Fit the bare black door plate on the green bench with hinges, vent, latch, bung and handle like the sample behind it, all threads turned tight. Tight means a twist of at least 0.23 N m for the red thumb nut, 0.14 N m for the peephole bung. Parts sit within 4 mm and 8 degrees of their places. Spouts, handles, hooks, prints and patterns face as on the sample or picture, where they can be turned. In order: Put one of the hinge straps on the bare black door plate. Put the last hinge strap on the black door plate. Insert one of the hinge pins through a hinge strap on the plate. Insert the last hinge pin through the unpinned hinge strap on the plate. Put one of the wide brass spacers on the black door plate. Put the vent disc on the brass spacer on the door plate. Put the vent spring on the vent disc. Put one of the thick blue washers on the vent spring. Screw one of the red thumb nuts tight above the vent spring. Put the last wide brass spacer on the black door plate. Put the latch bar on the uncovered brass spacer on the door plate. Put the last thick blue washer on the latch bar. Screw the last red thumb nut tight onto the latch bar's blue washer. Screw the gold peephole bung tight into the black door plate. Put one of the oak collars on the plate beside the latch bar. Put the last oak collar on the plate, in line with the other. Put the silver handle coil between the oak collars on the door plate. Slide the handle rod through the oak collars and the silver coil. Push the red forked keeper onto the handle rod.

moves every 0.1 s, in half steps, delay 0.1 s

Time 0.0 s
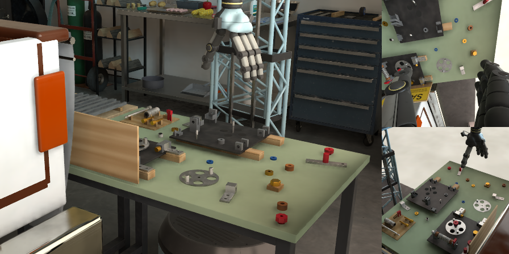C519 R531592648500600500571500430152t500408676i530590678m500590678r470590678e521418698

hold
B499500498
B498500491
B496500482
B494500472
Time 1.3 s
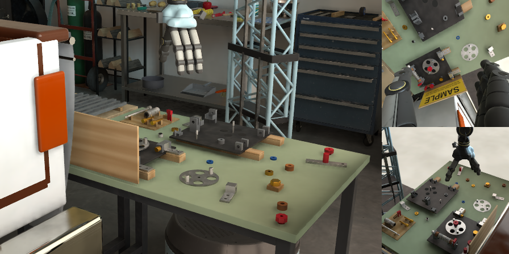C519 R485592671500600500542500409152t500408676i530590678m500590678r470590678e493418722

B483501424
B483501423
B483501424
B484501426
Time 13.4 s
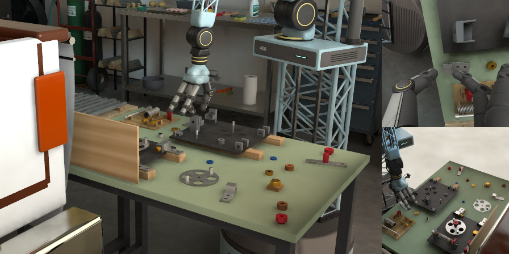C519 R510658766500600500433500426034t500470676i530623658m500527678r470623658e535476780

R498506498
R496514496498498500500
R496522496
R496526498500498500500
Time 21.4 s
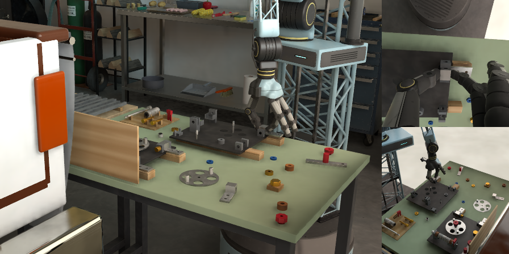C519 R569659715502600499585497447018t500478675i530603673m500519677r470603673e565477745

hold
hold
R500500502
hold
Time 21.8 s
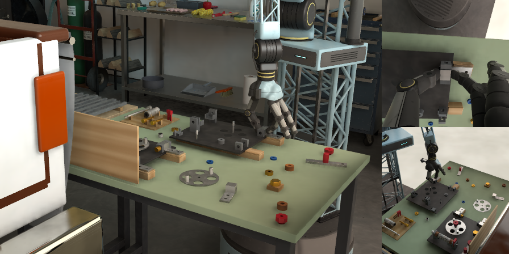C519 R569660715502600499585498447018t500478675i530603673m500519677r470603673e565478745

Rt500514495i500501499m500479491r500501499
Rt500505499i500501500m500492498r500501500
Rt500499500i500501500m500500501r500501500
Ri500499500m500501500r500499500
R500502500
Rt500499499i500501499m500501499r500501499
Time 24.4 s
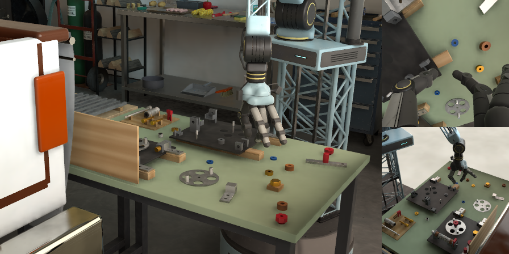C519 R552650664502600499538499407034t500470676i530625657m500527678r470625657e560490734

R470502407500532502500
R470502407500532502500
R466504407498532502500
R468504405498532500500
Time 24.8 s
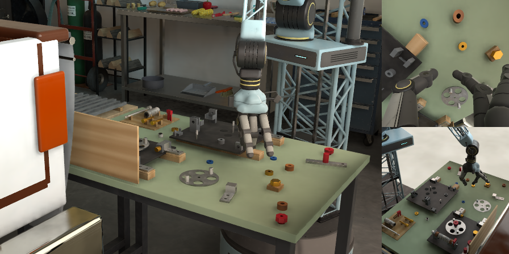C519 R546651644501600500514500401034t500470676i530625657m500527678r470625657e561502724

R468506407498532500500
R470508407498532502500
R470510407498532502500
R470514409498532500500
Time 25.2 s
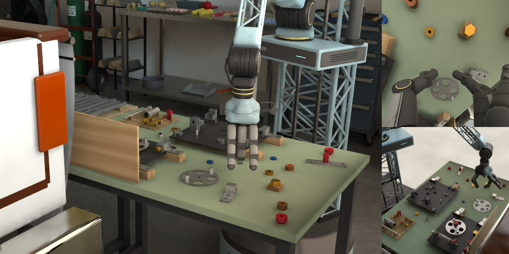C519 R539653623501600500489500401034t500470676i530625656m500527678r470625657e562518714

R470518417500530500500
R476518433498524502500
R485516450498516502500
R491510474498510502500
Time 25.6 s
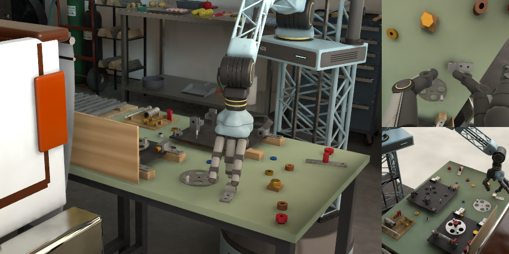C519 R534656607501600500469501405034t500470676i530625656m500527678r470625657e563538706

R494504492
hold
hold
hold
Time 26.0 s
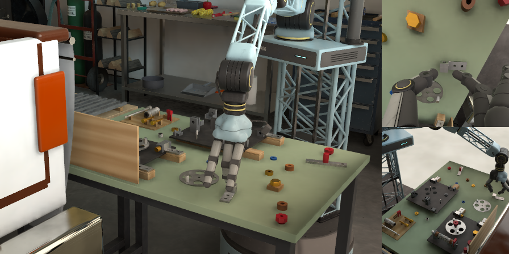C519 R533657604500600500466500406034t500470676i530625656m500527678r470625657e564539705

R500508500
R500516502
R500526504
R500528504
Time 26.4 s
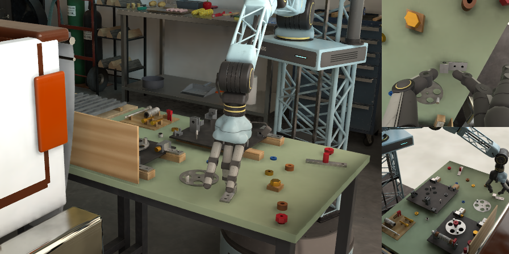C519 R533660605500600500466500406034t500470676i530625656m500527678r470625657e563541705

R500526502
R500522500
R500516500
R500510500
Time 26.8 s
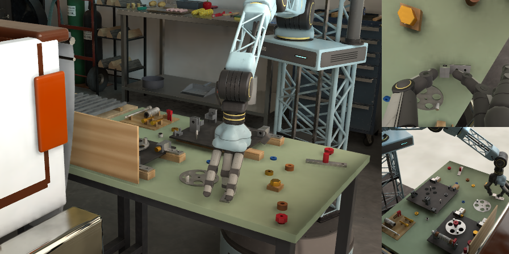C519 R533665605500600500466500406034t500470676i530625656m500527678r470625657e563544704

R500504500
hold
Rt500501500m500498500
Rt500504500m500495500
hold
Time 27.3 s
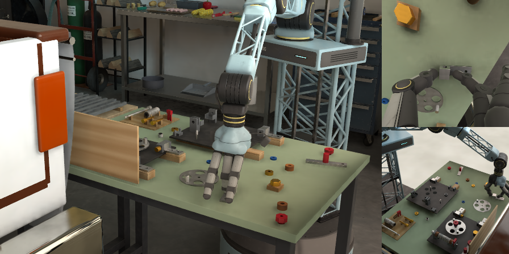C519 R533666605500600500466500406032t500471676i530625656m500526678r470625657e563544704

Rt500504500m500495500
Rt500501500m500495500
Rt500499500m500495500
Rm500495500
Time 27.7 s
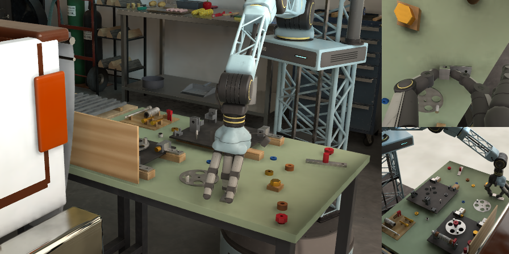C519 R533666605500600500466500406024t500474676i530625656m500521678r470625657e563544704

Rm500495500
Rt500504499i500499501m500495498r500499501
Rt500512497i500494505m500486494r500494505
Rt500519494i500493506m500477489r500493506
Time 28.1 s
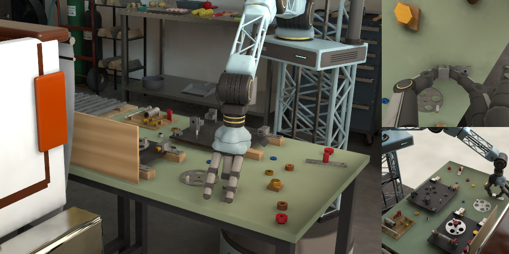C519 R533666605500600500466500406020t500474676i530624658m500517677r470624658e563544704

Rt500519493i500493506m500474488r500493506
Rt500519493i500492506m500473488r500492506
Ri500492506m500473487r500492506
Ri500492506r500492506
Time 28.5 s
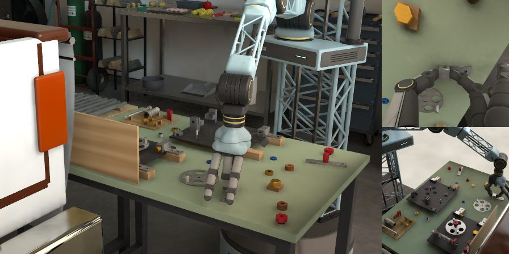C519 R533666605500600500466500406018t500475675i530615665m500517677r470615665e563544704

Ri500492505r500492505
Ri500492505r500492505
Ri500492505r500492505
R500494500i500492505r500492504
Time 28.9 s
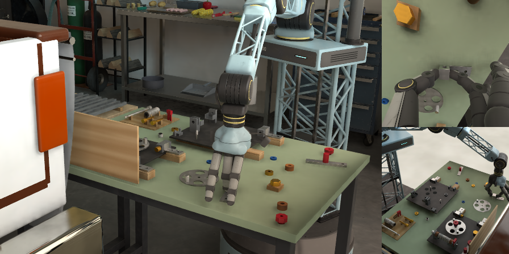C519 R533666605500600500466500406018t500475675i530606671m500517677r470606671e563544704

R500488500
R500478502500498498500
R502468506500496498500i500499500r500495502
R504458518500490498500
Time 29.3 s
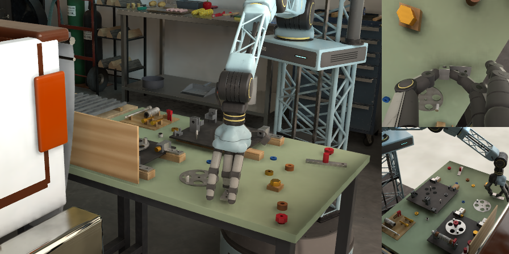C519 R533663605501600500467500406018t500475675i530599675m500517677r470598675e563541705

R505452530500482498500
R505456544498474498500i500498501
R509466556498468496500
R512474564500466496500
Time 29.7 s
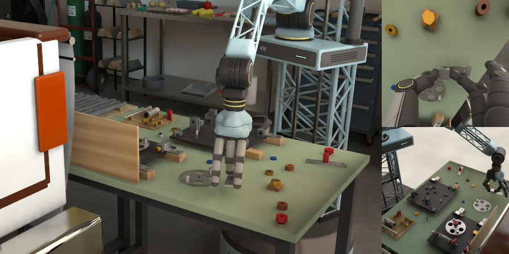C519 R534654612502600499482499402018t500475675i530598675m500517677r470595676e560525712

R512478566502466494500
R512482566502466494500
R510486568500466494500
R510490570500466494500
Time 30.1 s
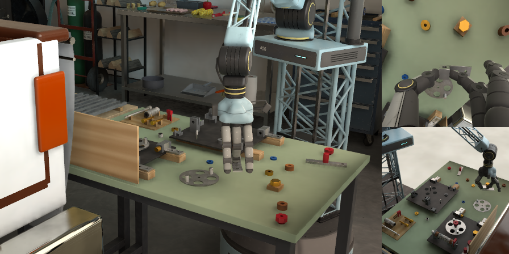C519 R537650627506600500508499400018t500475675i530597676m500517677r470595676e555512720

R512490568502464496500
R512492566504464496500
R512494568504466494500
R512496568502466494500
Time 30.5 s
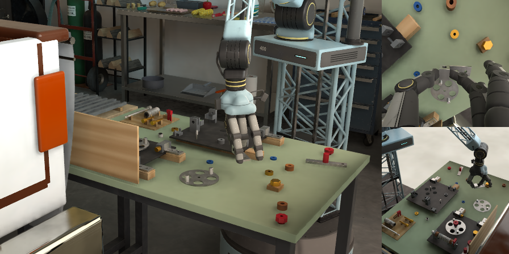C519 R540648642508600503535500406018t500475675i530597676m500517677r470595676e551504729

R510496568502466496500
R512498568504466496500
R512500568504466496500
R512502568504466496500
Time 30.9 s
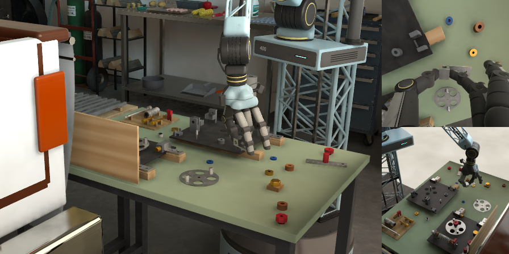C519 R542648657510599506558499419018t500475675i530597676m500517677r470595676e547497736

R512504566504466496500
R512506564504466496500
R513510562504468496500
R511508550504476496500
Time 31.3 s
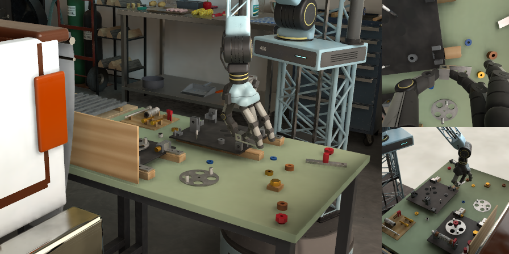C519 R545650673510599512579499439018t500475675i530597676m500517677r470595676e544494742

R507506534504482498500
R504504518
R502502508502496500500
hold
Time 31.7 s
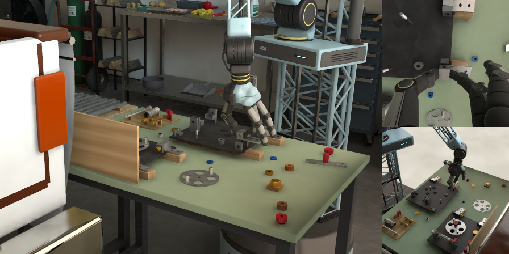C519 R546651678510599514584500446018t500475675i530597676m500517677r470595676e544493743

hold
hold
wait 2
R500502500
R500506498498502498500
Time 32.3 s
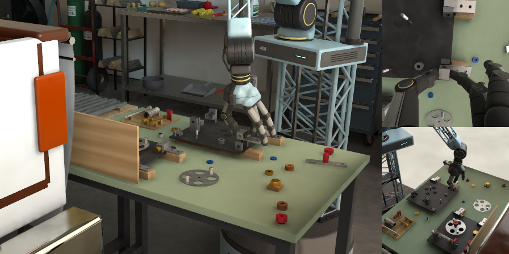C519 R546651678510598515584500446018t500475675i530597676m500517677r470595676e544494742

R502508498
R502506498500500498500
R502506498
R500506498
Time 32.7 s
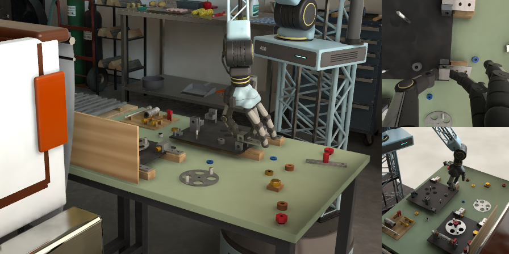C519 R547653677511598514584499446018t500475675i530597676m500517677r470595676e543495742

R498504500498500500500
R500504500496500502500
R502504502492500504500
R502506504488500508500
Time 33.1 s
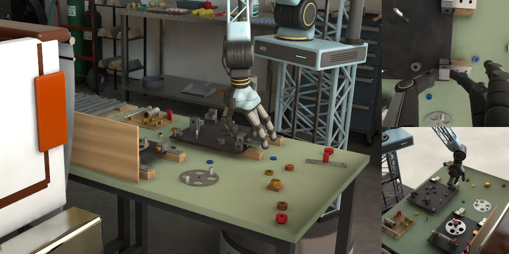C519 R547654677510599511584498446018t500475675i530597676m500517677r470595676e543495742

R502508506486500510500
R504510506484500510500
R504514504488500508500
R502514504492500504500
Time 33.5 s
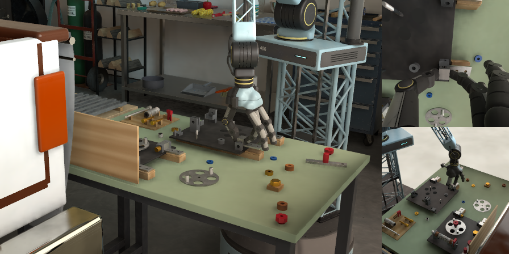C519 R547657678503600501584498446018t500475675i530597676m500517677r470595676e548491742

R500514504496500502500
R498510502
R500506500
hold
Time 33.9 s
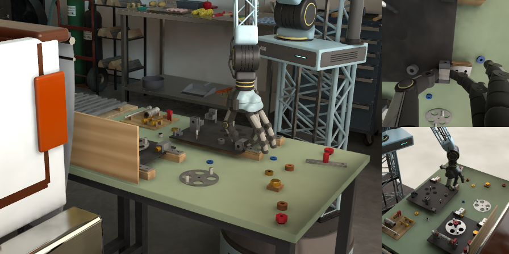C519 R547660678502600499584498446018t500476675i530597676m500517677r470595676e548491741

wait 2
Rt500514495i500499500m500480492
Rt500505499i500499500m500493498
Rt500499500i500501500m500501500
Ri500501500
Rt500499500
Rt500499500m500500499
Rt500497500m500502500
Rt500494500i500509495m500507500r500510495
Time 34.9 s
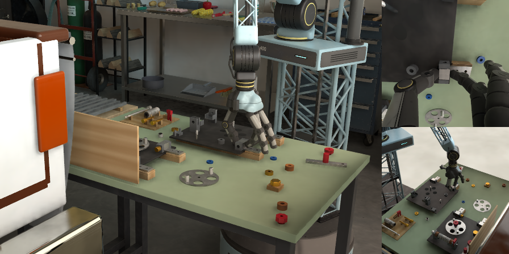C519 R547660679502600499584498446024t500473676i530597676m500520678r470595676e548491741

Ri500515491m500509500r500519489
Rt500497500i500516490r500520488
R498498500t500501500i500515490m500504500r500519487
R498488502i500514489m500500501r500513491
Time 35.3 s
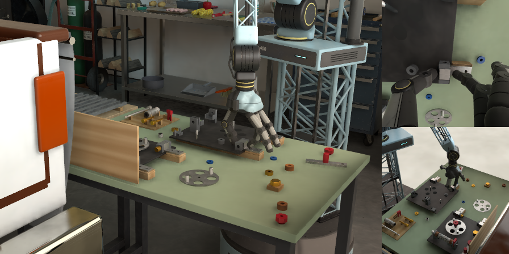C519 R547660679502600499584498446036t500469676i530614666m500528678r470615664e548491741

R496476504i500510492r500508493
R484462514498500500500i500505495m500499500r500504497
R469456525494500500500t500501500i500505496m500498500r500502498
R449458543492502500500t500505500m500495500
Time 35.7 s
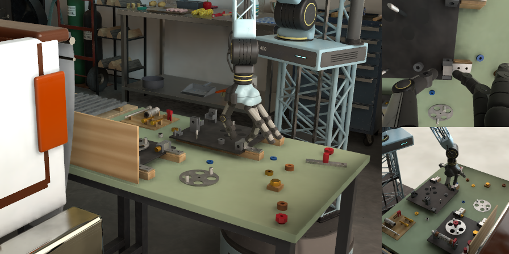C519 R544652681502600497584497446033t500470676i530620661m500527678r470625657e547486748

R433466556490502500500
R423476562490502498500t500501500m500499500
R418482566490502498500t500505499i500501499m500492498r500502498
R416488568488502500500t500501500i500502498m500499500r500504496
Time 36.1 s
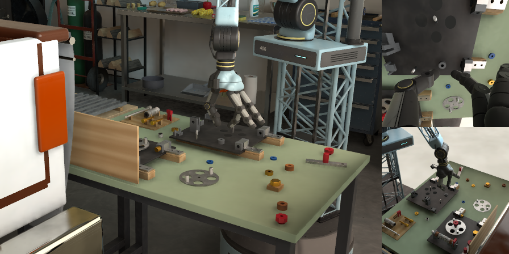C519 R527646694502599489583492445026t500474676i530622659m500523678r470620661e539480765

R420490568488500500500t500503499m500495498r500504496
R420492566490500500500t500500501i500504497m500502501r500503497e456498581
R420496564490502500500e464500571
R418500564488502500500i500502498r500503497e468502565
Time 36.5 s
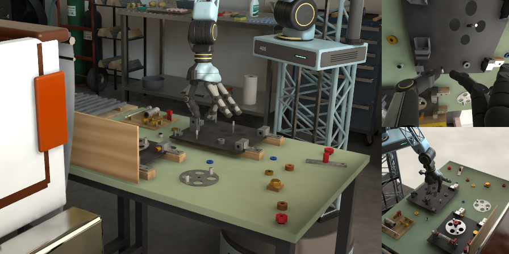C519 R509645708502598481583487446022t500475676i530624658m500521678r470619662e529479782

R418500566488502500500i500501499r500503497e470504565
R416502566488502500500m500501500r500503497e466510569
R416506568490502500500r500503497e464516571
R418508566490502500500r500504496e464520571
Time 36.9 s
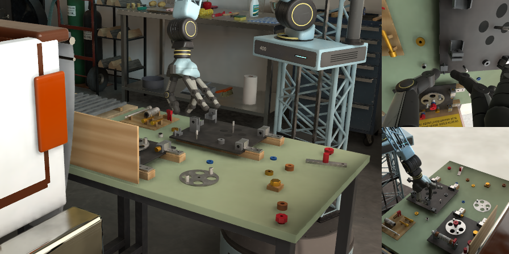C519 R491645723502596473582482446024t500475676i530625657m500522678r470616664e522481797

R420510564488500500500e462526579
R420512564488500500500r500506495e456536589
R420518566490502500500e454546597
R422524564490502500500e456552597
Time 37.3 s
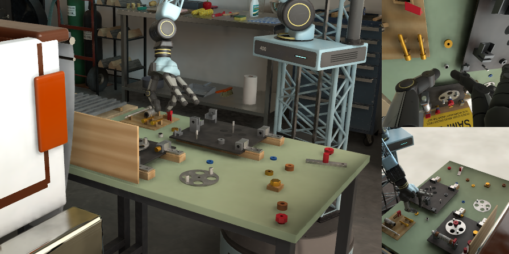C519 R473648737503594465582478447024t500475676i530625657m500522678r470617664e512489816

R427530560488502500500r500505496e458558591
R441532549490502500500r500505496e466554573
R457530535492502502500r500505496
R478518519r500504496
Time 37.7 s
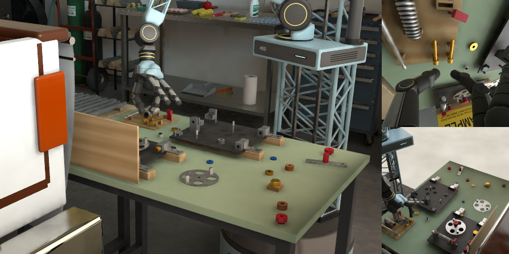C519 R460654747503591458581473448024t500475676i530625657m500522678r470622660e505501832

R490506506r500503497
R498500500500500500500
hold
R502500500
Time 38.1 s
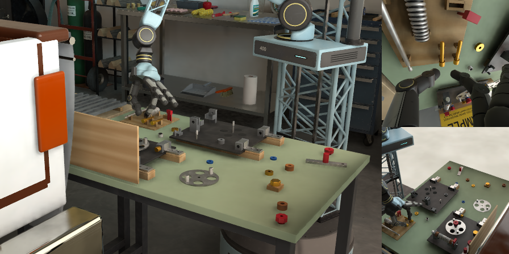C519 R459655748502591458581473448024t500475676i530625657m500522678r470624657e504502834

hold
hold
hold
R500506500
R500516500
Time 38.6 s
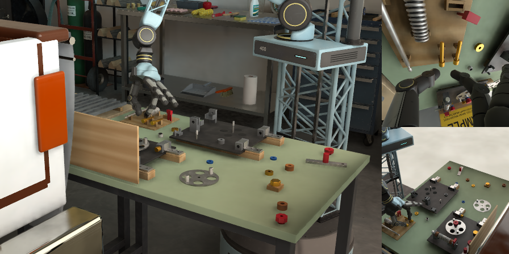C519 R459655748502591458581473448024t500475676i530625657m500522678r470624657e504502834

R500524498
R500526498
R502526500
R502524502
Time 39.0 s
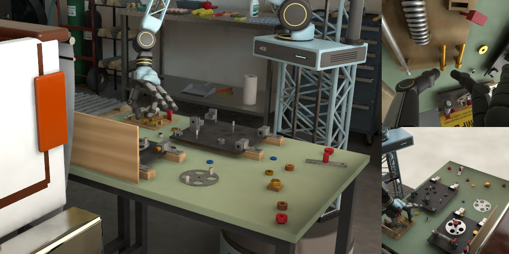C519 R459660748502591458581473448024t500475676i530625657m500522678r470624657e501506833

R500516500
R500508500
R500504500
hold
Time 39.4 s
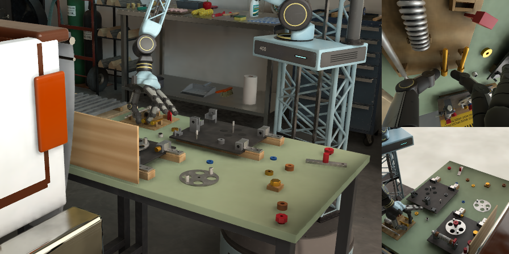C519 R459663748502591458581474448023t500476676i530625657m500522678r470624657e500508833

hold
Rt500504500m500496500
Rt500505500m500494500
Rt500505500
Rt500505500m500494500
Rt500499500m500494500
